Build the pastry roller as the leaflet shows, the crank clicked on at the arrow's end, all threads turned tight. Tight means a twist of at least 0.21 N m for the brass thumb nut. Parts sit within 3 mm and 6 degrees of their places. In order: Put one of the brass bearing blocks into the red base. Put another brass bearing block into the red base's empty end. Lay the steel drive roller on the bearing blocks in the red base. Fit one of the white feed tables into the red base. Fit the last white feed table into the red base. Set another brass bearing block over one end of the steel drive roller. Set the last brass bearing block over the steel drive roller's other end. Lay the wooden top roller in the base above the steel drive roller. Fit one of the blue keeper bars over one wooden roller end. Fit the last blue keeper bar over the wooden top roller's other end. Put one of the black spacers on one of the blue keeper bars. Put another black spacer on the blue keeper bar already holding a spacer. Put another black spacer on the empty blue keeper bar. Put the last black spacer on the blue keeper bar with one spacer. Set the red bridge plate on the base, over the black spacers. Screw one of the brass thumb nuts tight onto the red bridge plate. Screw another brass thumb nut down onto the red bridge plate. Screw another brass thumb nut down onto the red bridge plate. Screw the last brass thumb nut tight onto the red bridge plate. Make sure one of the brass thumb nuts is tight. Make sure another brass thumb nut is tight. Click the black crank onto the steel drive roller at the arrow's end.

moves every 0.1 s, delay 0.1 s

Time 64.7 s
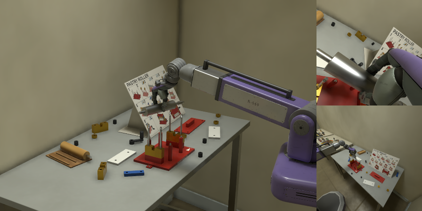C519 R506679756504600503444500583032t512522621i524568623m512569622r492529564l483531556e542632718

hold
Rt511549472i500468488m498475488
Rt509549472i501466488m499476489
hold
Ri498469489
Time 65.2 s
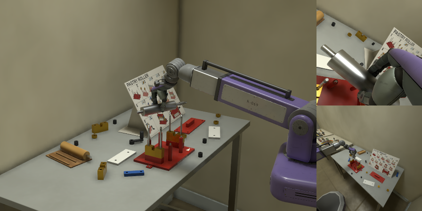C519 R505679756504600503444500583032t516521622i522569623m507569622r492529564l483531556e542632718

Rt506550472i497470489m501478490
hold
R504498501500496500500t504550472i495472491m503479491
R508499503500489500500
R512503505500484500500i493473491m501477489
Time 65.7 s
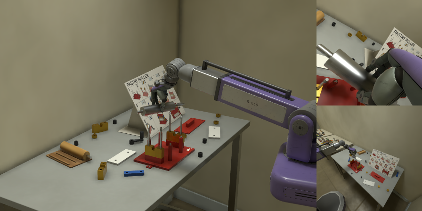C519 R506679756504600503442500582032t517521622i527568623m503569622r492529564l483531556e543632719

R513508506500482501500m499474488
R514519506500482500500
R513531505500482500500i495471490m503476489
R510541504500485500500
R508546503500489501500
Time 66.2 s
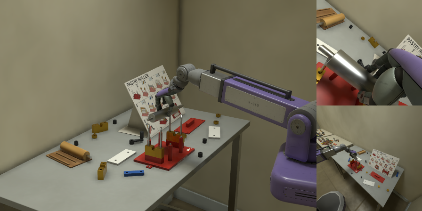C519 R512688759503600504420500560032t515522621i525569623m500569622r492529564l483531556e553640726

R505545501500493500500
R503539500i491474491m503475488
R501525500
R501510499i492472491
Ri495470490m495473487
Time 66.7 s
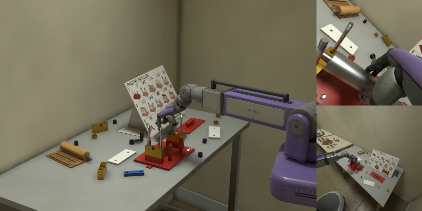C519 R514710760503600504414500551032t513522621i525568623m510570622r492529564l483531556e556657729

hold
Rt512549473i492473491m494472486
Rt513549473i494472490m501474488
R501497500500504501500
R500496500499508501500
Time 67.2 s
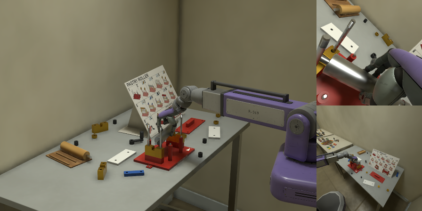C519 R514710760503600504414500551031t512521621i532566623m505570623r492529564l483531556e556658728

R500497499498512501500t512550471i486475491m496472486
R500498499498513501500
R500499499499509501500
Rt513549471i496468488m498474487
hold
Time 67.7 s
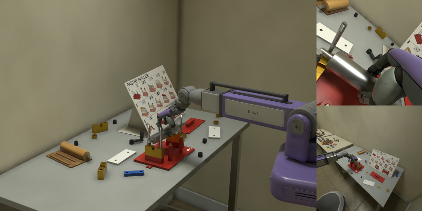C519 R513710759501600502424500565032t515522621i521569623m507569622r492529564l483531556e554658726

Rm500476488
R502497500t510550471m506478490
R502496500499498500500
R502495500498494501500
R502495500497489502500t507549472m502477489
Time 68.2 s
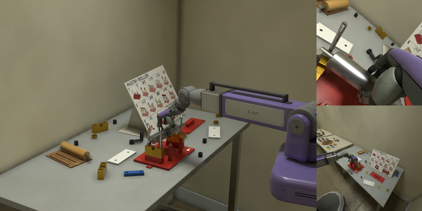C519 R513710759501600501423500564032t517522622i521569623m503569622r492529564l483531556e554658726

R502498501496486503500
R502499501496488502500
R502498501498494501500t503550472
hold
hold
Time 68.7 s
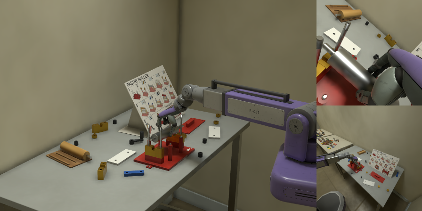C519 R513710760499600496413501549032t519521622i521569623m505568622r492529564l483531556e557658733

hold
R500499499501498500500t503549472
R500501500502496499500
R500501500502495499500
R501501500502495499500
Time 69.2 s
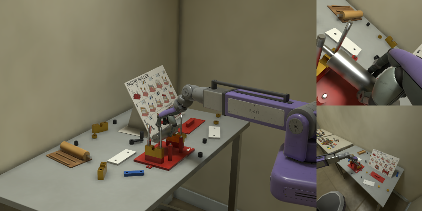C519 R513711760499600497411500546032t516521622i521569623m505568622r492529564l483531556e557658733

R501504500502497499500
R501507500t504549473m500476488
R500509500
R501509500
R501511499
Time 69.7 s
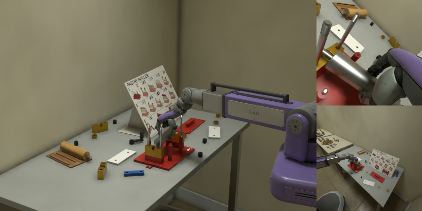C519 R513714760500600500409501542032t513522621i521568623m506569622r492529564l483531556e557662733

R501510499
R501509500
hold
Rt511547474i499472490
hold
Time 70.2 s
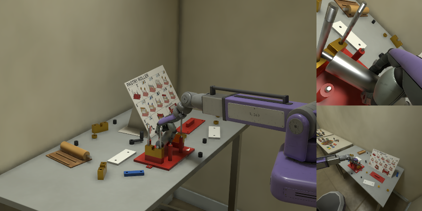C519 R513719760500600500410501543025t509524620i521564622m507565621r492529564l483531556e556665733

hold
R501493499t512547474i498475491
R501487499
R501483499
R501483499t509547473i491479492
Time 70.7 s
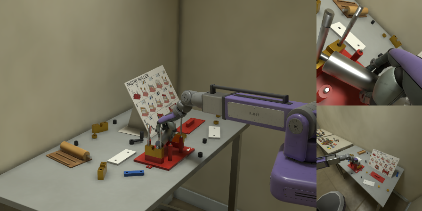C519 R513716760501600499410501543024t514524621i531563622m507564621r492529564l483531556e557664733

R501487499
hold
Rt510547473i493476491m498481490
hold
hold
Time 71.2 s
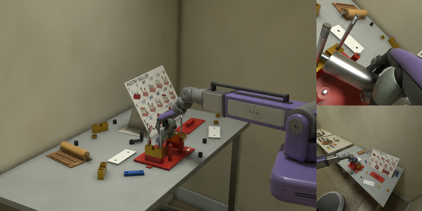C519 R513713760501600500410501543024t513524621i529563622m507564621r492529564l483531556e557660733

R501496499498504501500
R502495499497509502500t510547473
R502496500496512503500
R501499501496513503500
R501499501497509502500t511547472i488477491
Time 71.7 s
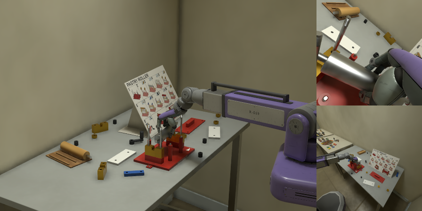C519 R513713760497600495416500554023t514524621i532562622m507564621r492529565l483531556e557660732

hold
hold
Rt512547472i489475490
hold
R501499500i491473489m498482491
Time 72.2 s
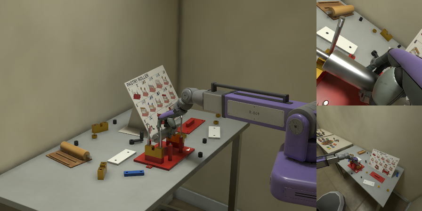C519 R513713760496600494419500559022t517526620i526564622m507563620r492529564l483531556e557661732

R501502500502502499500t507544474m499486493
R501505501
R500508500501501499500t503543475m499488494
R501509501
R501510500
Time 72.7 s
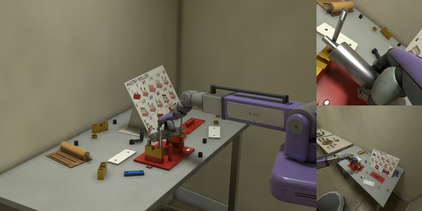C519 R513717760497600495420500560018t521528620i521564622m506560619r492529564l483531556e556663731

R501510500500501500500
R501512499t502542476i499472489m501489494
R501511499
R501508499
Rt502544474i498475490m500491495
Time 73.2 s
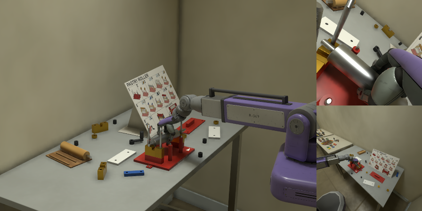C519 R513720761499600499420500560019t520526621i522562622m506558619r493529561l483531556e555667730

R501506499
hold
R501505499
R501498499497501502500t501545474i496476490m499492496
R501489499498500502500
R501481499499500501500
R501478500
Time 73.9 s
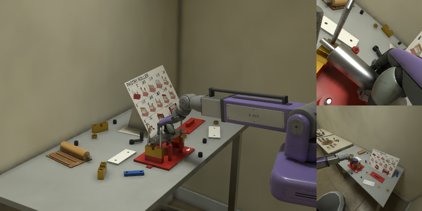C519 R513719761500600499420501560018t519526620i525561622m505558619r492529563l482531557e555665730

R500484500500500500500t502542475i495479492m500490495
Rm500488494
hold
R501497500
R501497500500500501500
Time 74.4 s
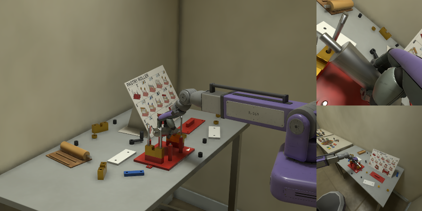C519 R513714761500600499420501560014t514529619i528558621m505560620r492530564l483531557e555661730

hold
hold
R501498499501500499500
R501498499502500499500
R501498499504500498500
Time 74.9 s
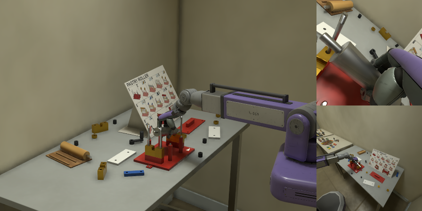C519 R513714761500600499420500560014t514530619i528558621m505560620r492530565l483531557e555661729

R501499499506500497500t506540476i492480491
R501500499507500496500
R501501499508500495500
R500501499508500495500t506538478i500477490m501488493
R500501498509500495500
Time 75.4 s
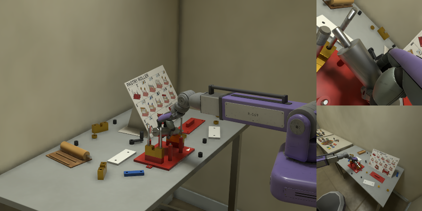C519 R513715761505599509420499560013t515531618i518560621m504559620r492529564l483531557e553662725

R501500499508500495500
R501499499507500496500
R501499499505500497500t504537479i500478491m499490495
R501498499503500498500
hold
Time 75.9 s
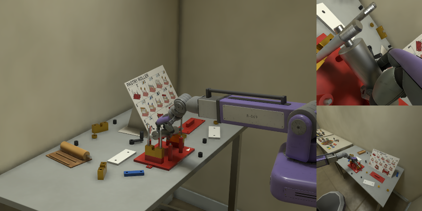C519 R514716761513597522420497560011t516532618i520559621m507559619r492530564l483531557e550664720

hold
hold
R500499499500498500500t503537479i498480492m499489494
R500500499501497501500
R501500499501497501500
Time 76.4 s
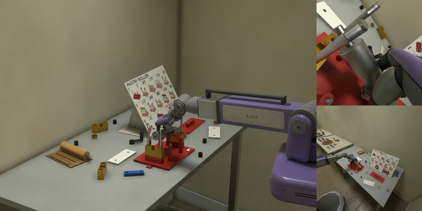C519 R513716761514596523419497559011t515532618i521559621m506559619r492530564l483531557e550664720

R501500498500497501500t503536480i500477490
R501500498500497500500
R501499499500497500500
R501501499
R501503499t502536480i499479491
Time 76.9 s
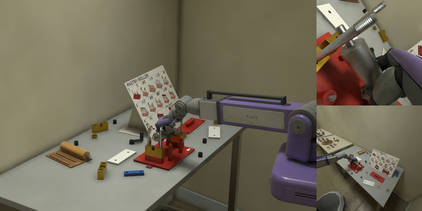C519 R513717761512596525416496554011t515532618i521558621m506559619r492530564l483531557e552666720

R500504500
R500504500
R501503500
R501501499
R501499499
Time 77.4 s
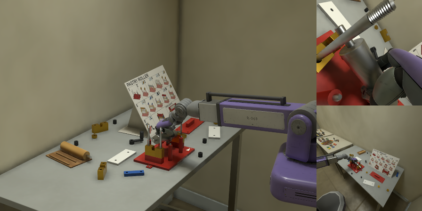C519 R513721761512596525416496554011t515532618i521558621m506559619r492530564l483531557e551668720

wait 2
R501498500
R502499501
R502500501501501500500
R501500500
R501501499501500499500
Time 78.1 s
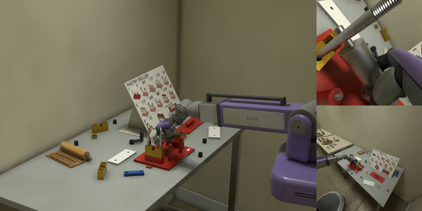C519 R513721761512596526417496555011t515532618i521558621m506559619r492530564l483531557e552669720

R501501499501500499500
R501502500502500499500
R501502500
Rt501536480m499488493
hold
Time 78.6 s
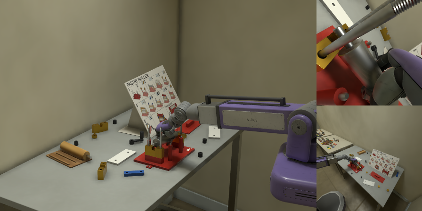C519 R514723761514595529416496555011t514532618i521558621m506559619r492529564l483531557e551671718

hold
R501501500500500500500
R500503500501500500500
R500504500501500499500
R501504500501500499500
R501504500
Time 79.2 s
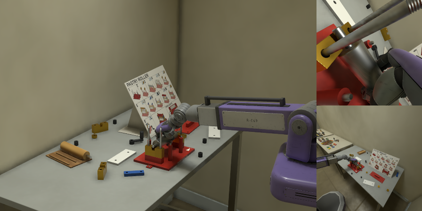C519 R513724761516594531416496554011t514531619i521558621m507558619r492529563l483531557e550672717

R501503500500500501500
hold
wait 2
R501502500498500501500t500521492i500490497m499495498
Rt501500500i500499500m500499500l500500501
Rt500499500i500501500m500501500l500500501
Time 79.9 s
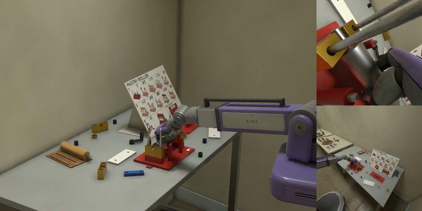C519 R513725761517592534416495554012t513531619i521558621m507558619r492529563l483531556e549674716

Rl501500500
Rt500501499i500500499m500501499l501500500
Rt500500499m500501500
Rt500496499i500505500m500506500r500500501l500500501
Rt501491501i501515502m500513502r500501508l500501505
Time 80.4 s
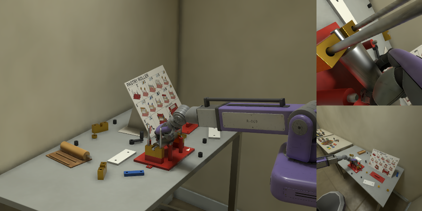C519 R513725761516593533416495554017t514528619i521560621m507560619r492529563l482531556e550673717

Rt501486503i501519502m500516503l500500505
R502502501t501487503i502518502m500517503r499500512l500501509
Rt501490502i502513501m500513502r499502514l500500505
Ri501507500r499503514l500501508
Rm500504500r499504514
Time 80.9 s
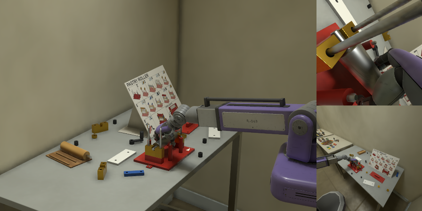C519 R513725761516593533416495554054t515513622i523583623m507581623r492530571l482531564e550673717

Rl501501504
R500497499r499504512
R497483495r499504512l501501502
R492469492
R488460490499500501500r500499497
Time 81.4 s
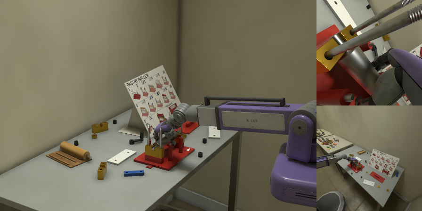C519 R513722760516593533416495554059t515510622i523585623m507585623r491534585l482532569e549670716

R484457492498499501500t500496500i500503500m500504500r501497493l500500501
R480455494497499501500t500495500i500505500m500506500r501497493
R474455496497499501500r501498495
R468457497496499502500
R461462498495499502500t500499500r500500498
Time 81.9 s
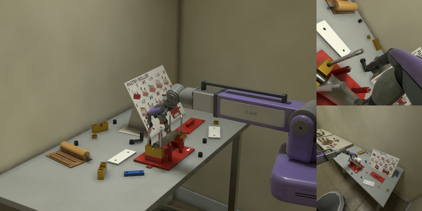C519 R503700756514594529416496554068t515506622i523590623m507590623r491532580l482532571e542652715

R455471497495498502500
R451487496495498502500
R451507497494498502500
R456525497494498502500
R466539498496499502500
